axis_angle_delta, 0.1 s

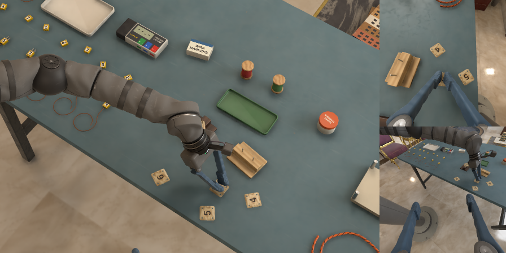R 365 -210 267, 25 70 -67, 96 -29 6, 124. L 719 -55 34, 25 -43 -87, -87 -50 0, 5. Camera 366 -640 1575, 20 44 -88, 92 -39 1

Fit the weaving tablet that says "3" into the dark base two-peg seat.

right position: 0.0 0.0 0.0
left position: 0.2 -0.1 -1.4; rotation: 0.24 -0.59 0.77 0.1; gripper: 0.7
